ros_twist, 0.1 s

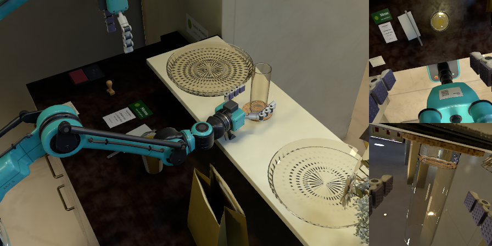R 970 -155 70, 97 26 0, -26 97 0, 112. L 609 47 282, 0 0 -100, 0 -100 0, 116. Camera 272 -1010 952, 33 66 -67, 88 -48 -4

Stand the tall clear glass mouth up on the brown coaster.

right_twist: {linear: {x: -0.115, y: -0.031, z: 0.048}, angular: {x: 0.00, y: 0.00, z: 0.00}}
right_gripper: {position: 0.116}
left_twist: {linear: {x: 0.000, y: 0.000, z: 0.000}, angular: {x: 0.00, y: 0.00, z: 0.00}}
left_gripper: {position: 0.116}
